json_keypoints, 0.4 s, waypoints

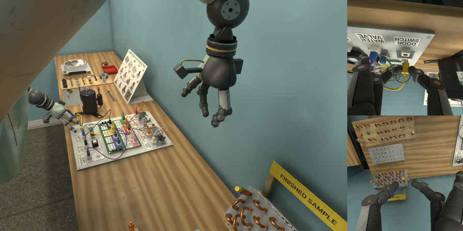R 538 -145 523, 0 0 -100, 0 100 0, 27, tips 0 -23 145, 23 103 129, 0 21 147, -23 103 129. L 204 653 84, 68 4 -73, -6 100 0, 9, tips 0 15 144, 23 -85 143, 0 -12 145, -23 -76 145. Base. Camera 268 -537 807, 35 78 -53, 92 -38 5
{"right": {"points": [538.3, -144.5, 642.8, 538.0, -168.1, 522.9, 538.0, -121.6, 522.7], "thumb": [0.0, -22.8, 144.7], "index": [23.0, 102.7, 129.0], "middle": [0.0, 21.4, 146.6], "ring": [-23.0, 102.7, 129.0]}, "left": {"points": [122.7, 647.9, 172.2, 203.2, 667.9, 84.4, 205.1, 638.5, 84.3], "thumb": [0.0, 15.0, 143.5], "index": [23.0, -84.8, 142.7], "middle": [0.0, -12.1, 145.3], "ring": [-23.0, -76.2, 145.2]}, "base": [0.0, 0.0, 0.000]}

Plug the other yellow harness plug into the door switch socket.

{"right": {"points": [538.4, -143.9, 643.0, 538.5, -168.0, 523.1, 538.4, -120.6, 522.9], "thumb": [0.0, -22.9, 144.5], "index": [23.0, 102.2, 129.1], "middle": [0.0, 21.3, 146.7], "ring": [-23.0, 102.2, 129.1]}, "left": {"points": [146.5, 657.3, 165.0, 217.2, 664.2, 67.8, 217.9, 644.2, 68.9], "thumb": [0.0, -3.8, 134.9], "index": [23.0, -87.1, 141.1], "middle": [0.0, 18.0, 128.8], "ring": [-23.0, -76.3, 145.1]}, "base": [-0.3, 0.4, 0.000]}
